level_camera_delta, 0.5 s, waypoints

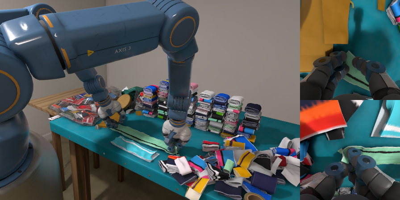R 121 436 722, 6 96 27, -84 -10 53, 0, tips 0 0 113, 24 2 116, -23 1 116. L -134 444 921, 40 88 25, 89 -43 12, 7, tips 0 16 116, 15 -15 118, -17 -12 116. Camera 1231, 2 33 94, 100 -5 0

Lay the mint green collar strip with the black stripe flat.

R490505504500500501500t500512490i492488492m507489493 L487504504500500501507t500500500i500499500m503485505
